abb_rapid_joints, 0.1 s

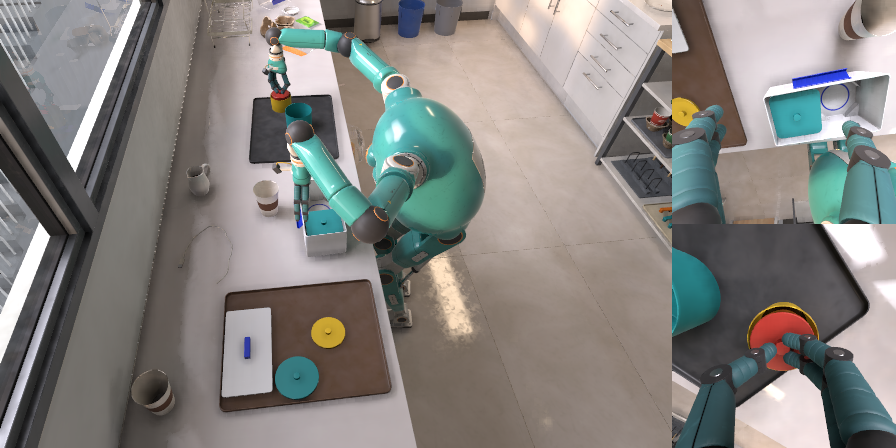R joints 103 82 -68 67 97 -95 40, 578 -467 924, 0 2 -100, 86 -50 -1, 6, tips 0 -17 145, 12 6 146, -12 6 146. L joints 127 104 -66 121 -58 108 -38, 362 325 1064, 0 0 -100, 0 -100 0, 126, tips 0 75 145, 12 -74 147, -12 -74 147. Torso joints 384. Base. Camera 194 1266 2025, 5 -66 -75, -100 -8 0
T_ROB_R: MoveAbsJ [102.8,82.3,-67.9,66.8,97.3,-95.3,39.7], vmax, fine, tool0;
T_ROB_R: g_MoveTo 5.7;
T_ROB_R: Set_thumb [0.0,-16.7,144.7];
T_ROB_R: Set_index [11.5,6.1,146.0];
T_ROB_R: Set_middle [-11.5,6.2,146.0];
T_ROB_L: MoveAbsJ [126.7,104.1,-65.8,121.0,-58.3,107.6,-38.2], vmax, fine, tool0;
T_ROB_L: g_MoveTo 126.1;
T_ROB_L: Set_thumb [0.0,75.1,145.4];
T_ROB_L: Set_index [11.5,-74.1,146.5];
T_ROB_L: Set_middle [-11.5,-74.1,146.5];
Set_torso [383.6];
Set_base [0.0,0.0,0.0];

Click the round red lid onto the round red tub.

T_ROB_R: MoveAbsJ [100.3,82.3,-67.8,67.8,97.3,-92.6,40.0], vmax, fine, tool0;
T_ROB_R: g_MoveTo 0.0;
T_ROB_R: Set_thumb [0.0,0.0,137.9];
T_ROB_R: Set_index [11.5,-6.8,140.1];
T_ROB_R: Set_middle [-11.5,-4.1,141.6];
Set_base [0.0,0.1,0.0];
